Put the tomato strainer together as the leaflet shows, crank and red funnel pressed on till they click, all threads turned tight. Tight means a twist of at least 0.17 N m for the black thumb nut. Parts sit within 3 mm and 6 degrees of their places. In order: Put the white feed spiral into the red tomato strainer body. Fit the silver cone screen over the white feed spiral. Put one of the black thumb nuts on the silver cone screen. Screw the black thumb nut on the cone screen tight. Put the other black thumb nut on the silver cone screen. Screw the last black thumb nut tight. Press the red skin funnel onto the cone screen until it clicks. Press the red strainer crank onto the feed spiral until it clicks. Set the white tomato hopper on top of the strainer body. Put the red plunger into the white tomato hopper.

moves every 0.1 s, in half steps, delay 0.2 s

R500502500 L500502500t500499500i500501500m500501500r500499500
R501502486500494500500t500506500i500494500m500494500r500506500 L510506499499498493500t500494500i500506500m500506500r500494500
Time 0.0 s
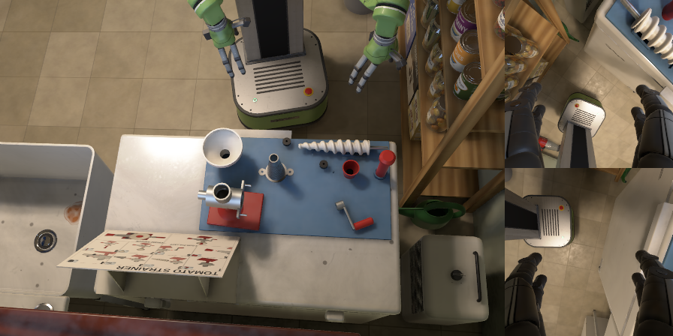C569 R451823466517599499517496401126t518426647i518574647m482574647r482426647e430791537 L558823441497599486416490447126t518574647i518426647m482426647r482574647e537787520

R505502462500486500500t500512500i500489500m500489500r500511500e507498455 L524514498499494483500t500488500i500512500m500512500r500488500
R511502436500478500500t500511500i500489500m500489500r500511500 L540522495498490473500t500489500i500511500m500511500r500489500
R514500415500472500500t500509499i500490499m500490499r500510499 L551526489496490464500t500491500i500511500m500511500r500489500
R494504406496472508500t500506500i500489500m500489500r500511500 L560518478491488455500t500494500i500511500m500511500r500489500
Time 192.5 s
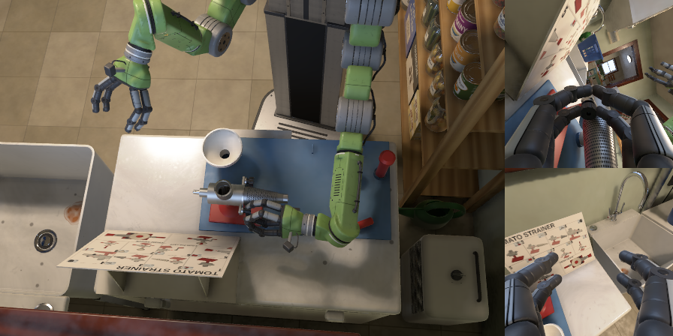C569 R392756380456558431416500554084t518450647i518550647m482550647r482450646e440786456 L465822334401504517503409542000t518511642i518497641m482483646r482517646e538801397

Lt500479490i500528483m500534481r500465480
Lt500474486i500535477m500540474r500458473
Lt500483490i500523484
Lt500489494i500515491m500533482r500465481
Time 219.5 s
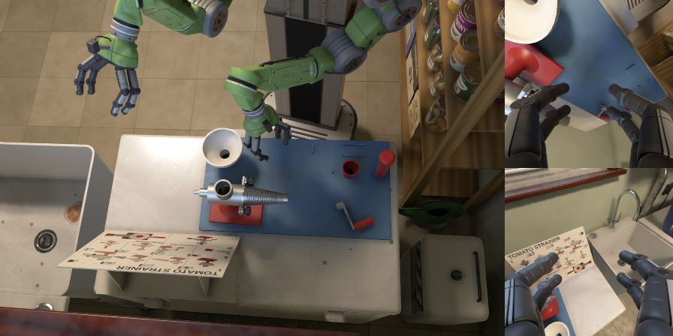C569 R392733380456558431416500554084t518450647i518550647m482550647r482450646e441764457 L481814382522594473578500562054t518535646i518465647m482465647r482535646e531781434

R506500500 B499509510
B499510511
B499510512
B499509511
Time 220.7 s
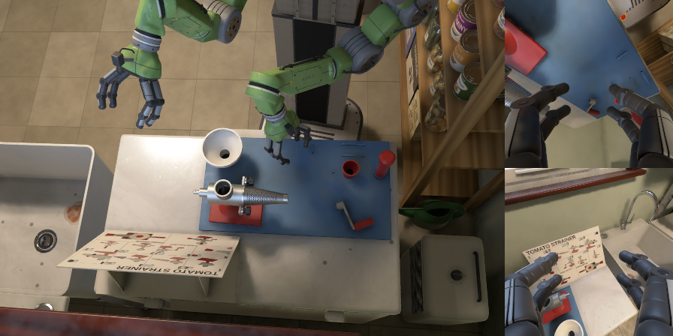C569 R406733372460558429412500548084t518450647i518550647m482550647r482450646e450764451 L495814380523594475574500567054t518535646i518465647m482465647r482535646e542781435

hold
hold
hold
hold
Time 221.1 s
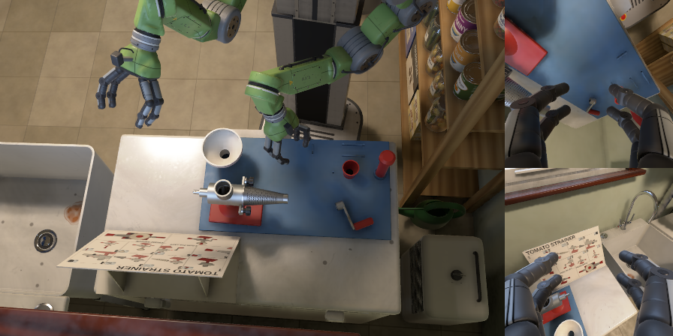C569 R406733372460558429412500548084t518450647i518550647m482550647r482450646e450764451 L495814380523594475574500567054t518535646i518465647m482465647r482535646e542781435

hold
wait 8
L518512500500498500500
L538522499500494500500e527508514
L558530498500492500500e541508520
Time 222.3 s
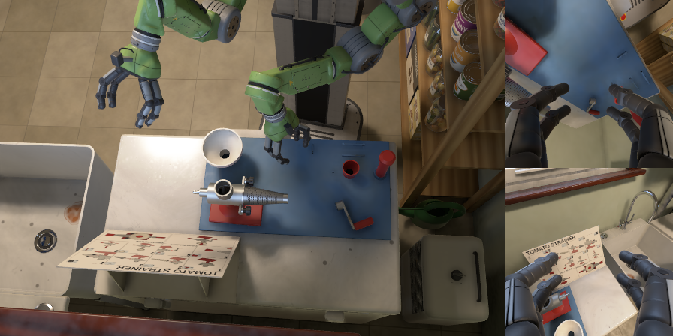C569 R406733372460558429412500548084t518450647i518550647m482550647r482450646e450764451 L495814380523594474574500567054t518535646i518465647m482465647r482535646e542781435

L571536497500492500500e549506530
L584544497500490500500e555508537
L590548495500488500500
L590548495500488500500
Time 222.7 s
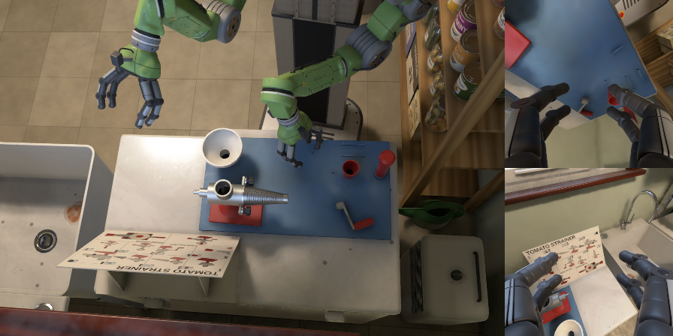C569 R406733372461558428412500548084t518450647i518550647m482550647r482450646e450764451 L506820379524594476571500571054t518535646i518465647m482465647r482535646e549783439

L583544496499490498500
L568536497499492498500
L556530498499492498500
L541522499
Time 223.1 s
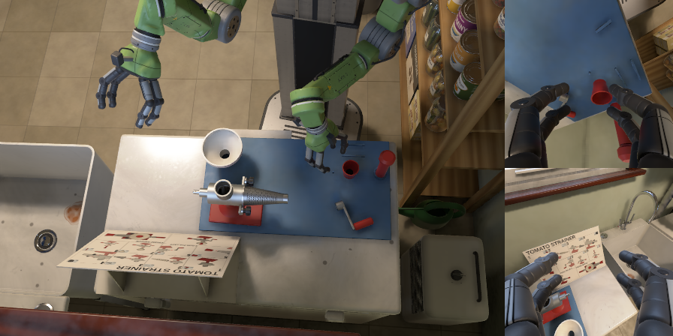C569 R406733372461558428412500548084t518450647i518550647m482550647r482450646e450764451 L524829378526594478565500576054t518535646i518465647m482465647r482535646e558786447

L528516500500496500500
L516508500
L506504500
hold
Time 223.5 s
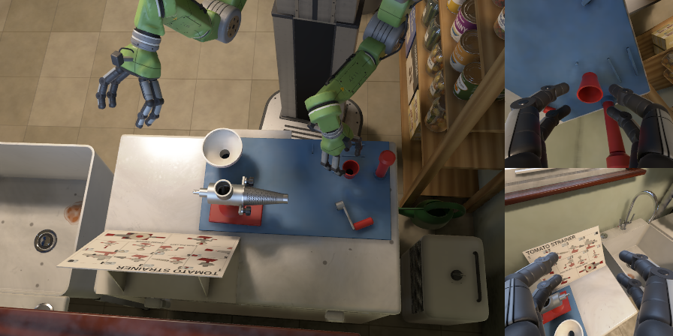C569 R406733372460558428412500548084t518450647i518550647m482550647r482450646e450764451 L533834378527594479561500579054t518535646i518465647m482465647r482535646e561787452

hold
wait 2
L499502498
hold
hold
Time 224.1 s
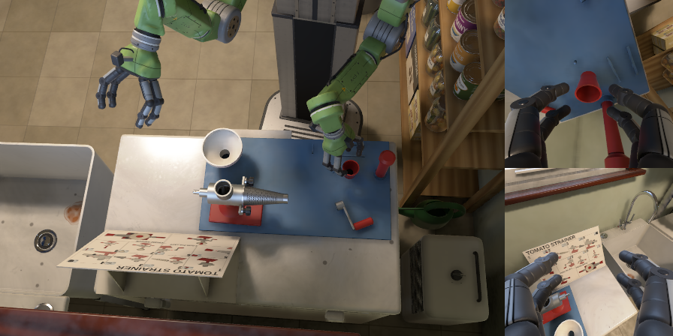C569 R406733372460558428412500548084t518450647i518550647m482550647r482450646e450764451 L534834378527594480561500579054t518535646i518465647m482465647r482535646e561787452

hold
L504514499
L509524498
L512532495
L510534494497500500500
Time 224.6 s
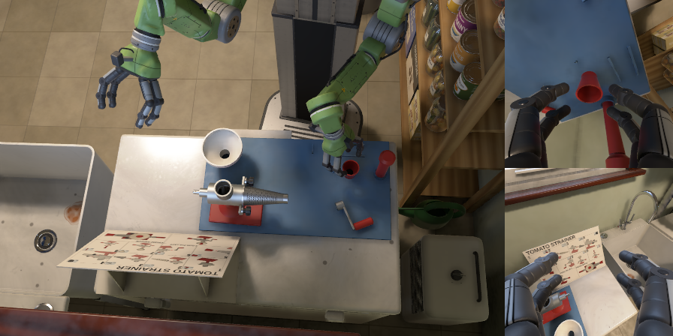C569 R406733372460558428412500548084t518450647i518550647m482550647r482450646e450764451 L534836377527594480561499579054t518535646i518465647m482465647r482535646e561788453

L510536494
L509534495
L509528495
L507522496
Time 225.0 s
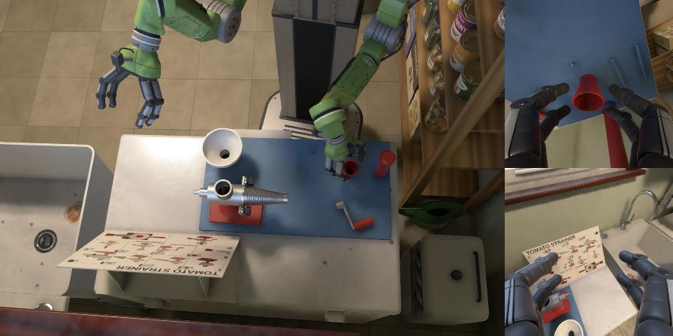C569 R406733372460558429412500548084t518450647i518550647m482550647r482450646e450764451 L536842376527594479561500579054t518535646i518465647m482465647r482535646e561789453

L506518498
L502512499
L502506499
hold
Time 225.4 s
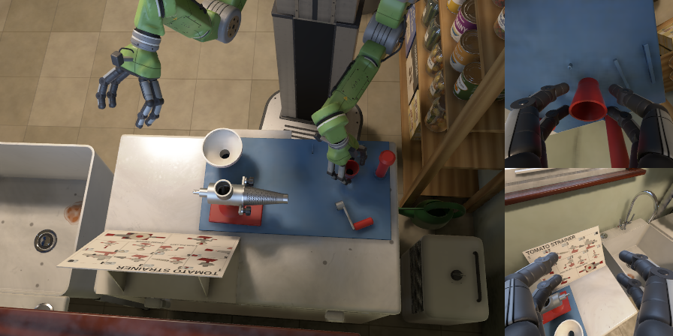C569 R406733372460558429412500548084t518450647i518550647m482550647r482450646e450764451 L538847375527594479561500579054t518535646i518465647m482465647r482535646e561790454

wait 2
Lt500495500i500506500m500506500r500495500
Lt500489500i500511500m500511500r500489500
Lt500488500i500512500m500512500r500489500
Lt500488500i500513500m500513500r500489500
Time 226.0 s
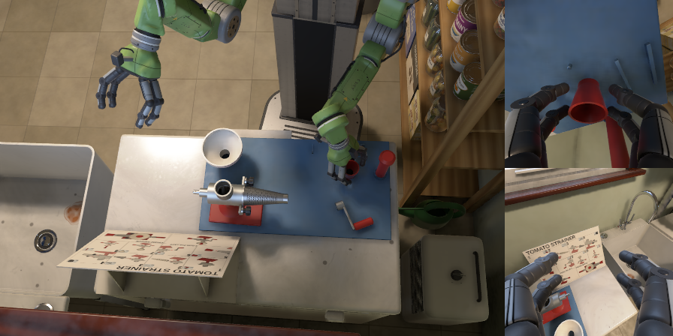C569 R406733372460558428412500548084t518450647i518550647m482550647r482450646e450764451 L538847375527594479561500579052t518534646i518466647m482466647r482535646e561790454

Lt500493500i500507500m500507500r500489500
Lt500493497i500511496m500511496r500490497
Lt500482492i500526488m500527488r500476490
Lt500479490i500531484m500532484r500471486
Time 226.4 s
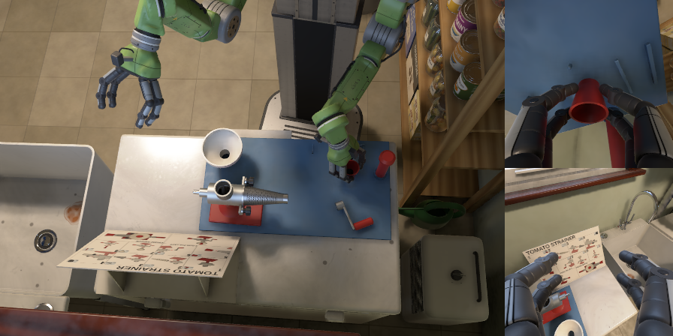C569 R406733372460558429412500548084t518450647i518550647m482550647r482450646e450764451 L538847375527594479561500579027t519521647i518478647m482478647r482522647e561790454

Li500529486m500529486r500472487
Lm500526488r500474488
Lm500525489r500475489
hold
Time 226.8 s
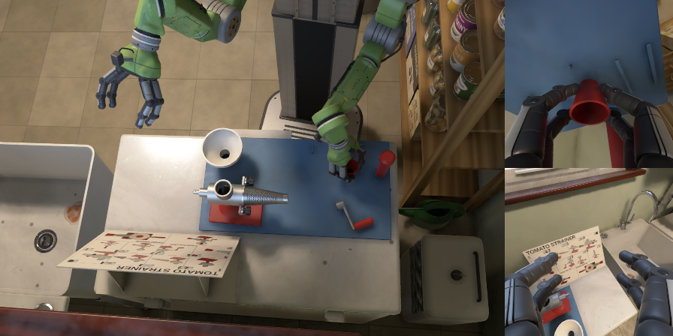C569 R406733372460558428412500548084t518450647i518550647m482550647r482450646e450764451 L538847375527594479561500579023t519520646i518481645m482483645r482519645e561790454

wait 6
L500500500
L500496500
L501492502
L501486502
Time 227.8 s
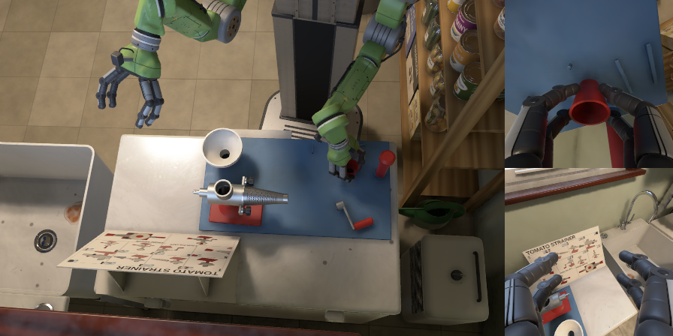C569 R406733372460558429412500548084t518450647i518550647m482550647r482450646e450764451 L538847375527594479561500579023t520519645i518480646m482483645r482518645e561790454

L501480502
L500476500
L500476500
L500480500
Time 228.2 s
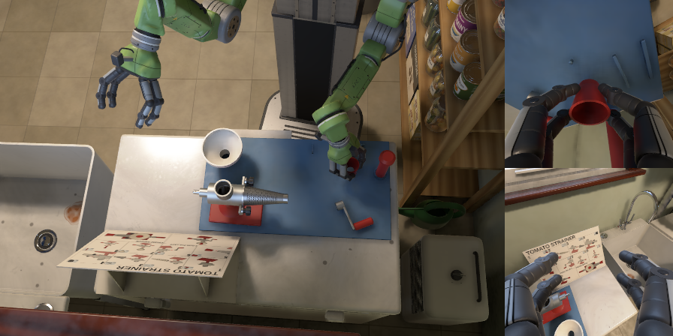C569 R406733372460558428412500548084t518450647i518550647m482550647r482450646e450764451 L538843375527594478561501579023t520519645i518480646m482483645r482518645e561790454

L500488503i501529487m501524490r501476489
hold
hold
hold
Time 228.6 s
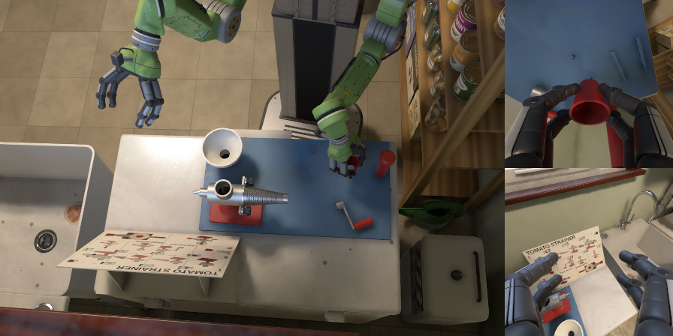C569 R406733372460558428412500548084t518450647i518550647m482550647r482450646e450764451 L538839375527594478561501579023t520519645i518480646m482483645r482518645e561789454

R502514499500492500500t500507500i500494500m500495500r500506500e496510501 L490500479504498507500
R502530496500482500500t500513500i500489500m500489500r500512500e491524502 L479496457507496515500t498480491i501529487m501524490r501476489e485504479
R502544493500472500500t500512500i500488500m500488500r500512500e495526512 L470492436509494523500i501529487m501524490r501476489
R502550490500466500500i500488500m500488500r500512500 L463490422513492528500i501529486m501524490r501476489
R504562489500462500500t500508500i500488500m500488500r500512500 L455490407514492532500t499478490i501531485m501526489r501474488
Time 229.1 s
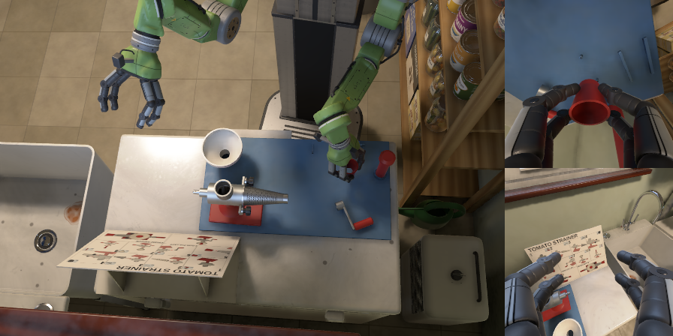C569 R406736371465558426410500543073t518457647i518545647m482545647r482455646e449766452 L536839371522596481560502580023t520519645i518480646m482483645r482518645e558789450

R505568488500456500500t500511500i500488500m500488500r500512500e499514511 L452488397514490538500t499475488i501534482m501530486r501470485e465490388
R507572486500454500500t500502500i500498500m500498500r500502500 L453488398514488541500t499472485i501538478m501534482r501466481
R505570488499454498500t500509498i500486497m500486497r500513497 L454488405515488542500t498471485i501540477m501535481r501465480
R505570488499454498500t500503500i500498500m500497500r500502500 L457488418515490542500i501540476m501535481r501466480
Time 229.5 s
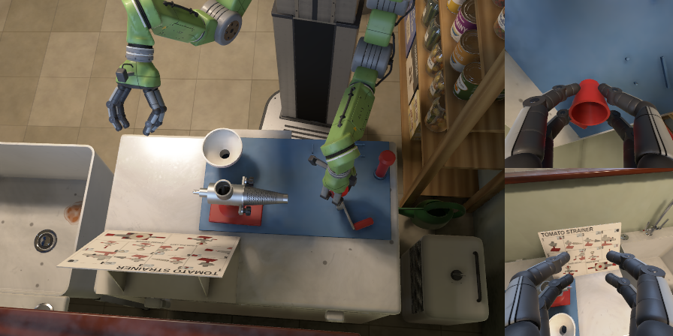C569 R408748369486558420401499517046t518469647i518531647m482531647r482470647e449771456 L526837352501600492554507584023t519519645i518480646m482483645r482518645e550787429

R505570488500454500500t500504500i500497500m500497500r500502500 L462488430515490542500t498472485i501540476m501535481r501467481
R505570488500454500500t500508498i500488497m500488497r500512497 L468488446515488542500i501540476m501535481r501467481
R505570488500454500500t500501500i500500501m500501500r500499500 L472490458515488542500i501540477m501534482r501468483
R505570488500454500500i500503501r500497501 L478490471515488542500i501540477m502534482r502468483
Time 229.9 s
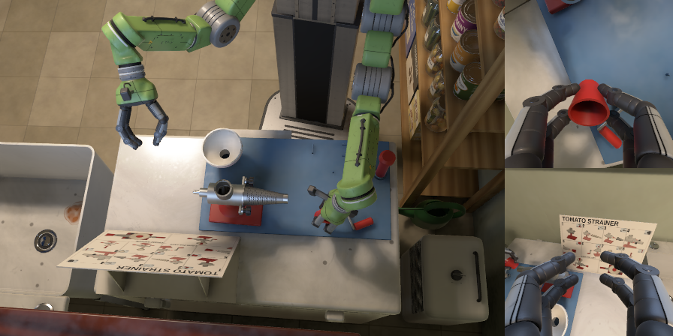C569 R409763365514558419401500483035t518474646i518525646m482524646r482476646e447774456 L516834335471596502544511589023t519519645i518480646m482484645r482516644e548782408

R507570486500454500500m500507502 L482490481515488542500i501540477m502534482r502468483
R506570485500454500500 L485492494518488543500i501540477m502533482r502468483
R506570485500454500500 L487492506518490543500t499474487i502537479m502530484r502471485
R507570486500454500500e455502457 L494492521515490542500t499479491i502531485m502524490r502478490e512498495
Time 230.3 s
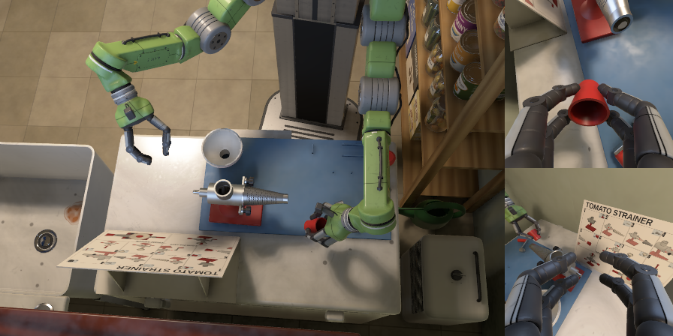C569 R411777362540558429413500451032t518476646i518524646m482524646r482476646e440775452 L510831327444582509533512594023t519519645i518480646m482484645r482516644e551778399

R507570486500454500500 L500494534515488542500t499476488i502535481m502528486r502474487
R506570485500454500500 L505494546516488541500t499473486i502539477m502532483r502470484
R507570484501454502500 L505494553516488541500t499471485i502541476m502534482r502468483
R507570484501456502500 L505494553515490540500i502541476m502534482r502468483
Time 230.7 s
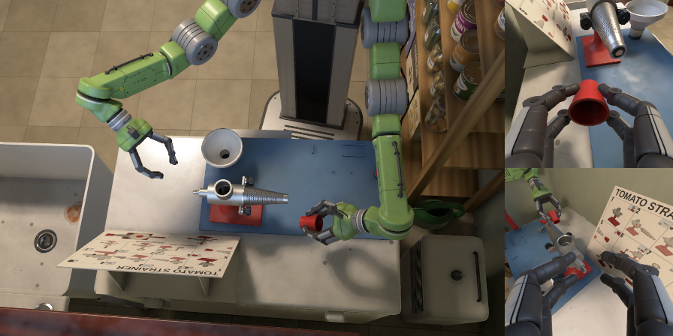C569 R413792359562557446434500425034t518475646i518525646m482525647r482475646e431775443 L508828331421560512522509597023t519519645i518480646m482484645r482516644e555778399

R507570484501456502500 L503496550514492535500t498472485i502540476m502533482r502468483
R508564485500458503500 L487496540510494528500i502540476m502533482r502468483
R510558487500464503500 L470498530508496519500i502540476m502533482r502468483
R519552489500474503500 L466500518t499474487i502537479m502530485r502472485
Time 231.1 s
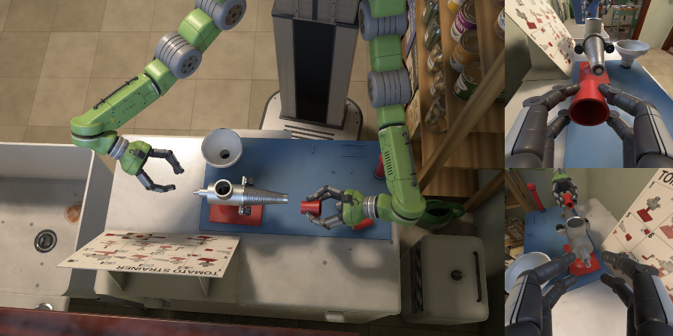C569 R415807356577557470463501407034t518475646i518525646m482525647r482475646e421770430 L508826341407535511512503599022t519519645i518480646m482484645r482516644e558782408

R529546491498482501500 L469502510501500504500t499480491i502529486m502521491r502480491
R532534494 L484502506i502530486m502521491r502480492
R526522497500498503500 L495502504i502530485m502522491r502480491
R516512500 Li502530485m502522491r502479491
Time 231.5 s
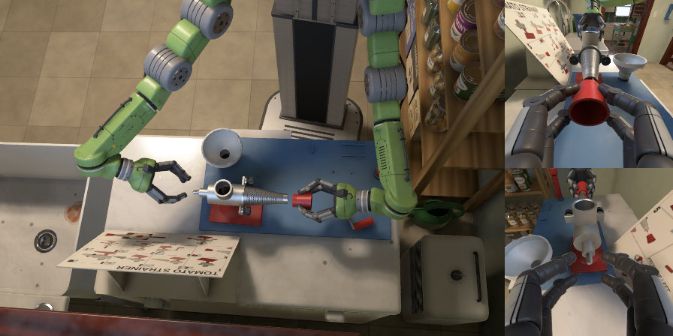C569 R419818354581557487484500401034t518475646i518525646m482525647r482475646e417767419 L502825345404527510510500599023t519519645i518480646m482484645r482516644e556784411

Li502530485m502522491r502479491e500514500
Li502530485m502522490r502479491
Li502530485m502522490r502479491e500512500
Li502530485m502522490r502479491
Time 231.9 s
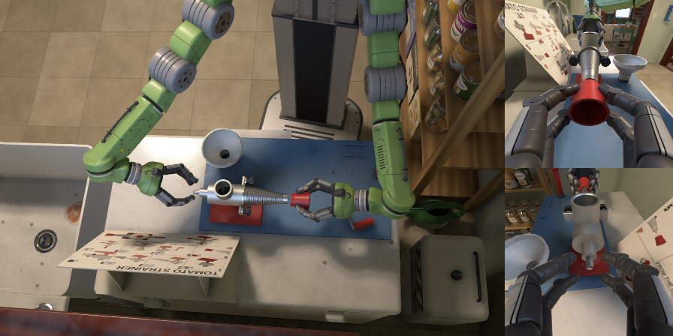C569 R423821353581558488485500401034t518475646i518525646m482525647r482475646e420770419 L501825345404526510510500599023t519519645i518480646m482484645r482517644e556785412

Li502530485m502522490r502479491
Re500496500 Li502530485m502522490r502479491e500506500
Li502530485m502522491r502479491
R506504500e500490497 L501500504i502530485m502522491r502479491e500490497
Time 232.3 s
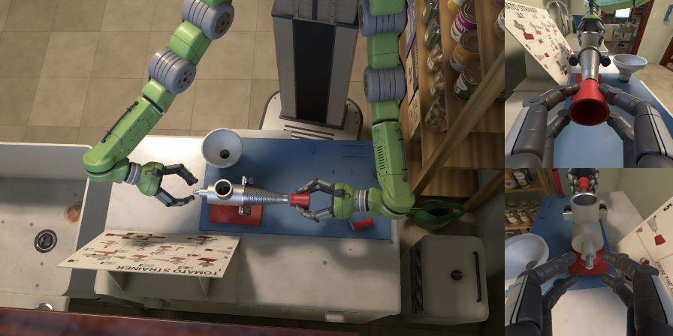C569 R422821353581558488485500401034t518475646i518525646m482525647r482475646e420770420 L501825345404526510510500599023t519519645i518480646m482484645r482517644e556785412

R514510501e504496499 L501498504501502502500i502530485m502522490r502479491e500486497
R520512499e510504502 L498500504i502530485m502522490r502479491
R521516500e513514502 L493502504i502530485m503522490r502479491
R523514499e513512502 L490500503i502530485m503522491r503479492
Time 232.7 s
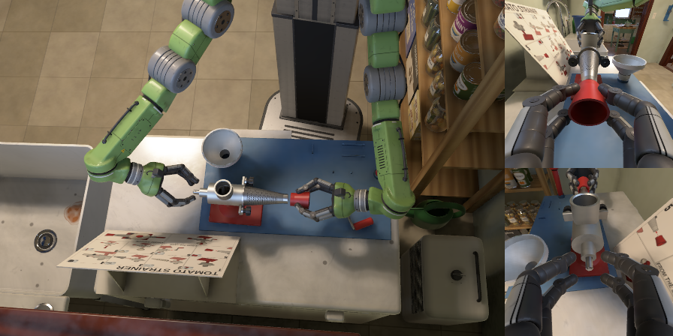C569 R423821353581558488485500401034t518475646i518525646m482525647r482475646e420768419 L501825345404526510511500599023t519519645i518480646m482483645r482516644e556784412

R521514500e513512502 L490500503i502530485m503522491r503480492
R518512500e510510502 L490500503i502530485m503522491r503479491
R514510501e506506500 L490500503i503530485m503522491r503479491
R510508499e503504500 L491502502i503530485m503522491r503479491
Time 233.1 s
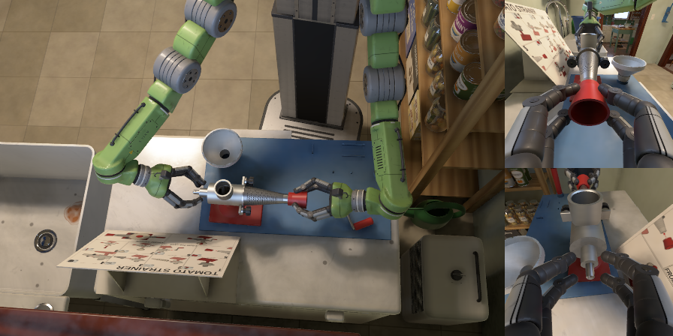C569 R428824353581558488485500401034t518475646i518525646m482525647r482475646e423771420 L499825346404525511511499599023t519519645i518480646m482484645r482517645e556785412

R508506501e503504500 Li503530485m503522491r503479491
R507506502502500499500e503506500 Li503530485m503522491r503479491e500498500
Li503530485m503522491r503479491
Rt501499501 L501500502i503530485m503522491r503479491
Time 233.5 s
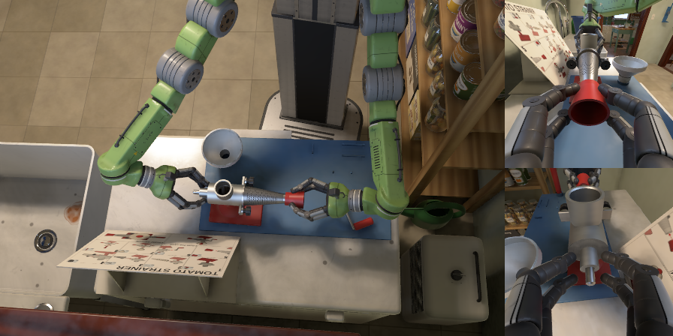C569 R430826353581558488485500401033t518476646i518525646m482525647r482475646e424772420 L497825346404525511511500599023t519519645i518480646m482483645r482517645e555785412

Li503530485m503522491r503479491
Rt501498501 Li503530485m503522491r503479491
Li503530485m503522491r503479491
Li503530485m503522491r503479491
Rt500498501 L505500503i503530485m503522491r503479491
Rt500497501 Lt498479490i503531484m503522490r503479491
Li503531484m503522490r503479491
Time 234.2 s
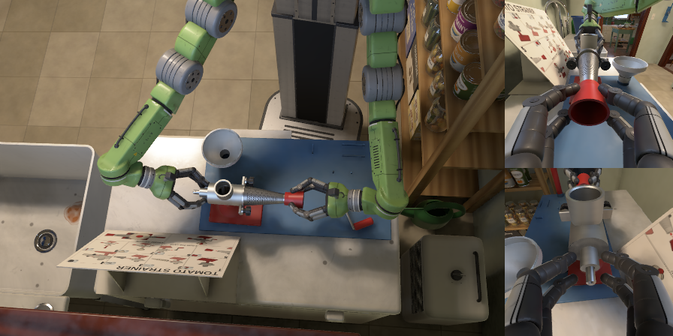C569 R430826353581557489486501401033t518476646i518525646m482525647r482475646e424773420 L497825346404526511511500599023t519519645i518480646m482483645r482517645e555785412

Lt498478490i503533483m503524489r503477490
Lt499479490i503530484m503522490r503479491
Li503530484m503522490r503480491
R508502501 L500502503i503531484m503522490r503480491
R511500501t501497502 L494500502i503531485m503522491r503480492
R514502501 L491500502i503530485m503522491r503480491
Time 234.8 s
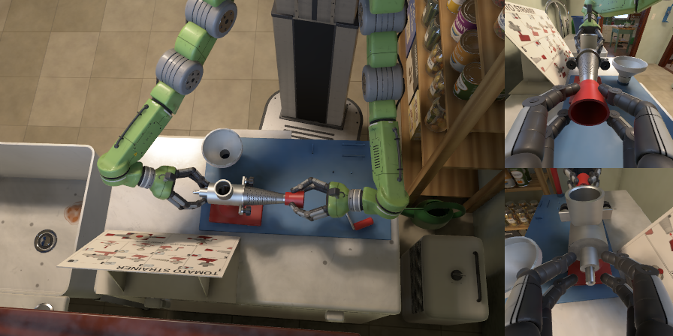C569 R430826353581557489486501401033t518476646i518525646m482525647r482475646e424773420 L497825346404526511511500599023t519519645i518480645m482483645r482517644e555785412

R516502500 L491500505t499476489i503534482m503526488r503475489
R518502500t502496501 L488500505t499473487i503538479m503530485r503472486
R520502499 L484500503498500501500t499471485i503541476m503533482r503468483
R523504499 L480500504i503541475m503533482r503469483
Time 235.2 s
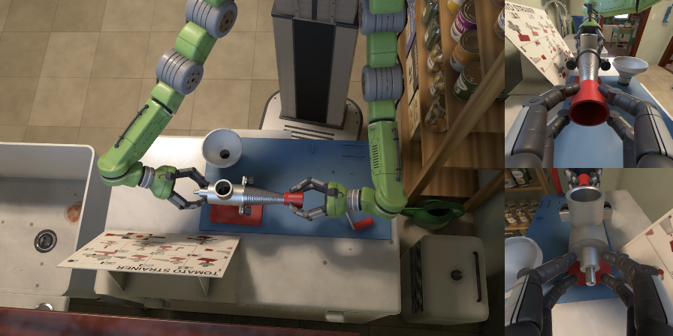C569 R430826353581557489486501401033t518476647i518525646m482525647r482475646e424772420 L496825346404526511511499599023t519519645i518480645m482483645r482516644e555785412

R524502498t503494502 L478500505t499473487i500539478m500536479r500466481
hold
hold
Rt504493503
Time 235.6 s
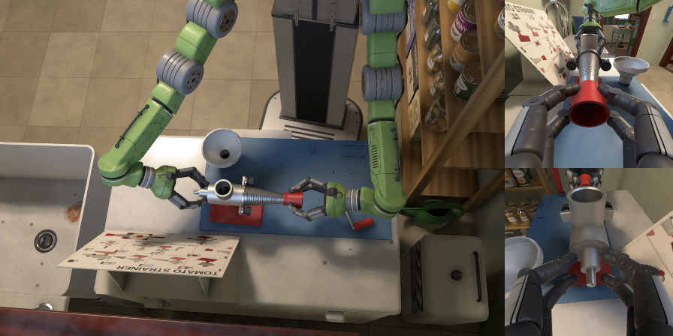C569 R430826353581558489487500401032t517477646i518525646m482525647r482475646e424773420 L496825346404525510511500599022t519519644i518481645m482484644r482516644e555785413

hold
Rt504492503i500500501
Rt505492503
Rt505491503
R519504497 L488498505
R514504498 L494498505
R510502499t505491502 L500498503
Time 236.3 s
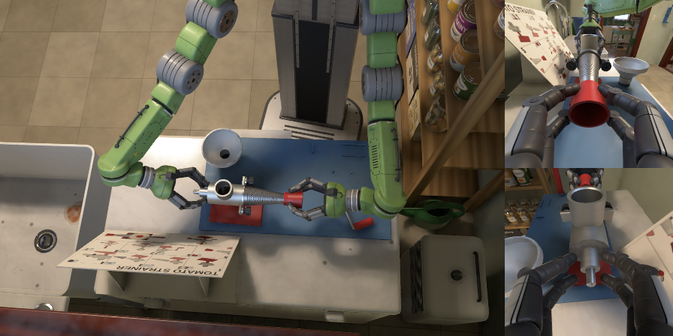C569 R430826353581558490487500401032t517477646i518524647m482525647r482475646e424772420 L496825346404525510511500599022t519519645i518481645m482485644r482515644e555785413

R507502502500504500500 L505498503
R505500503t504492502 L508498504
R504500505 L510498502
R504500502t501495501 L510498502
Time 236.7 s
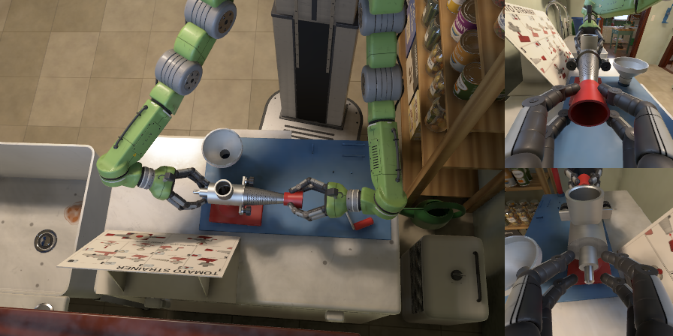C569 R429826352581557489486500401036t521473647i518525647m482525647r482475646e424772420 L496825346404525511511500599022t519519645i518480645m482484645r482515644e555785412

R501500502t498504499 L511498501
Rt498506498
Rt497506498
R501500502
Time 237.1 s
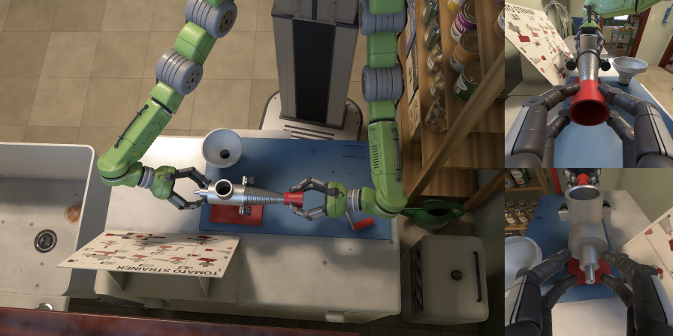C569 R430826352581557488486500401039t521470648i518525647m482525647r482475646e424772420 L496825346404525511511500599023t519519645i518480645m482485645r482516644e555785412

Rt498502500
hold
hold
hold
R505498503
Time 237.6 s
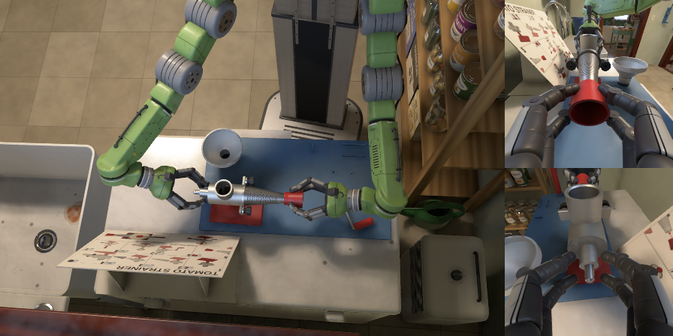C569 R429827352581557488485500401034t518475647i518525647m482525647r482475646e424772420 L496825346404525511511500599023t519519645i518480645m482485645r482516644e555785412

R508498504
hold
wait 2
R484484506t500498500i500502500m500502500r500498500 Lt499483493i500526489m500523489r500478490
R464468510498498501500 Lt500497499i500505499m500504499r500496499
